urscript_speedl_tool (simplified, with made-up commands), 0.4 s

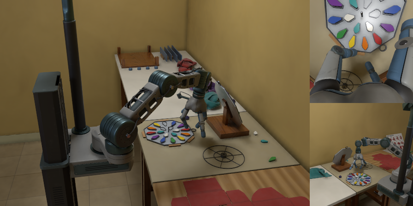R 187 810 1489, -14 99 0, 94 13 32, 39, tips 0 -29 157, 124 0 138, 0 29 157, -123 0 138. Base. Camera 884, 0 42 91, 100 0 0

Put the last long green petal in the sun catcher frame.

speedl(in_tool([-0.251, 0.100, -0.040, 0.19, -0.04, 1.62]), a=5)
rq_move(193)
set_thumb([0.000, 0.000, 0.000])
set_index([0.000, 0.000, 0.000])
set_middle([0.000, 0.000, 0.000])
set_ring([0.000, 0.000, 0.000])
set_base([0.000, 0.000, 0.000])
